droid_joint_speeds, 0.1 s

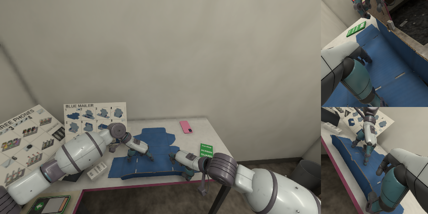R joints 43 54 -46 130 34 -50 25, 555 -98 83, 20 17 -97, 74 62 26, 33, tips 23 21 137, 24 95 139, 8 54 93. L joints 64 41 -55 94 85 -69 -52, 658 111 18, 0 0 -100, -2 100 0, 85, tips 22 14 151, 22 -128 153, 8 -55 93. Torso joints 503. Base. Head -1 31. Camera 187 -3 675, 86 -1 -51, -1 -100 0

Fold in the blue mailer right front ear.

[-0.17, -0.08, -0.05, -0.18, -0.17, 0.20, -0.06, 0.72, 0.000, 0.000, 0.000, 0.000, 0.000, 0.000, 0.000, 0.000, 0.000, 0.00, 0.00, 0.00, 0.01, -0.01, 0.00, 0.01, 0.41, 0.000, 0.000, 0.000, 0.000, 0.000, 0.000, 0.000, 0.000, 0.000, 0.000, 0.000, 0.000, 0.00, 0.00, 0.00]
